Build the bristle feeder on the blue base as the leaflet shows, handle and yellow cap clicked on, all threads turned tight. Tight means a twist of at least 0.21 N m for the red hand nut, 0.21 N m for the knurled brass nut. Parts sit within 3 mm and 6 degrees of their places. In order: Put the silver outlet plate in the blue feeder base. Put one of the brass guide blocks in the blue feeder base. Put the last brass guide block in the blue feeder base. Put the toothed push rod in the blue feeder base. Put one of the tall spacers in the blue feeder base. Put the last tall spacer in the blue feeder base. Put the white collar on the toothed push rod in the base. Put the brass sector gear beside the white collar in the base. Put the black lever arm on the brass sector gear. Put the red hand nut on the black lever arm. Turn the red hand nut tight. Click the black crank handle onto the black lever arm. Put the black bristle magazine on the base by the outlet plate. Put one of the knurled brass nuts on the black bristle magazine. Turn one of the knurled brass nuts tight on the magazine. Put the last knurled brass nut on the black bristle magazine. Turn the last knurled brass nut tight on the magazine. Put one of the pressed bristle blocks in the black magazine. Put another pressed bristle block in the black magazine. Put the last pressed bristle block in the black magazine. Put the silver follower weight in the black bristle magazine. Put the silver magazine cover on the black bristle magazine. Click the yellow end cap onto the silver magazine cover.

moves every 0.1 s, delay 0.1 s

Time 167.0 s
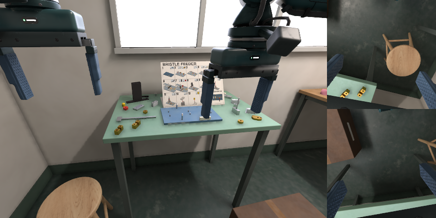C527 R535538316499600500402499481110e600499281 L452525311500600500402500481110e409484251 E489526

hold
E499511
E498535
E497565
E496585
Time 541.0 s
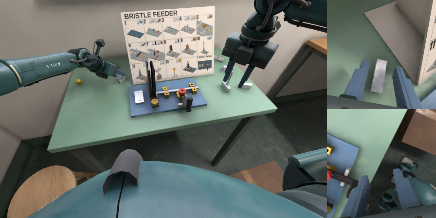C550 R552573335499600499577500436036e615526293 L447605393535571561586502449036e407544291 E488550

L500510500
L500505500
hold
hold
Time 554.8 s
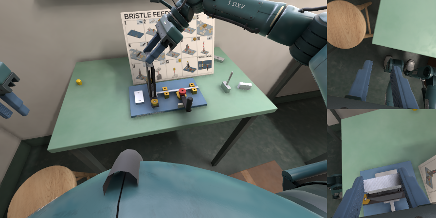C550 R484565359432572485479500598051e579533319 L406572304500600500598500521029e370515238 E488550

R501504499
R500506500
R500509500
R500510500
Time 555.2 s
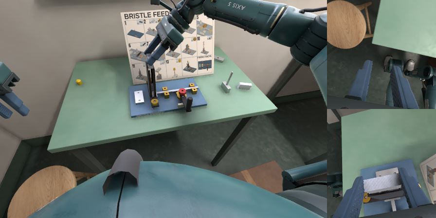C550 R484566358432572485479501598051e580533319 L406572304500600500598500521029e370515238 E488550

R501509500
R501506500
hold
hold
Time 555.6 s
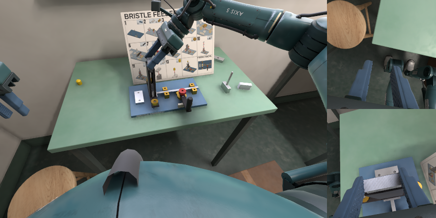C550 R484570359432572485479501598051e580535319 L406572304500600500598500521029e370515238 E488550

hold
R500500500500500500513
hold
hold
hold
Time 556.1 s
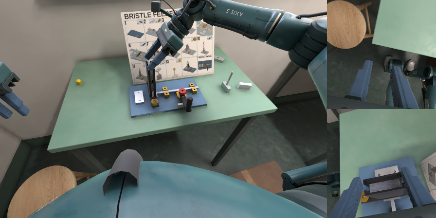C550 R484570359432572485479501598063e580535319 L406572304500600500598500521029e370515238 E488550

R500494500
R500483500
R505478501500500499500
R515481503501501497500
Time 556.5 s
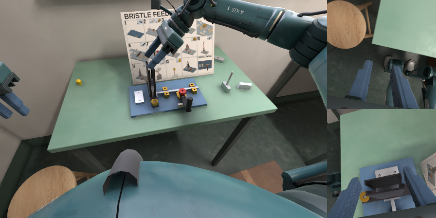C550 R484566358432572485479501598064e580533319 L406572304500600500598500521029e370515238 E488550

R529493506501503494473
R542505507501504492500
R550515508501505490500
R553518509502505490500e526497487
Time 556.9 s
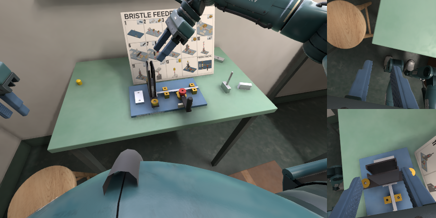C550 R498564361439578489483501599049e588531315 L406572304500600500598500521029e370515238 E488550

R553518509502505489500e524495486
R554517509501505489500
R554517509501505489500
R554518509501505489500
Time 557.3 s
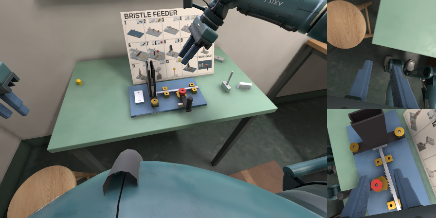C550 R517570364449586495490500599037e596529311 L406572304500600500598500521029e370515238 E488550

R554518508500505489500
R554517509500506489500
R554517509500506489500
R554517508500505489500e511500491
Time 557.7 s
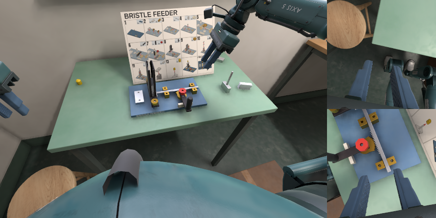C550 R540578368462593499498500600037e603530306 L406572304500600500598500521029e370515238 E488550

R554517508500505489500e510499491
R554516508500505489500e508500493
R554516508499505489500e505503496
R554516508499505489500e503502498
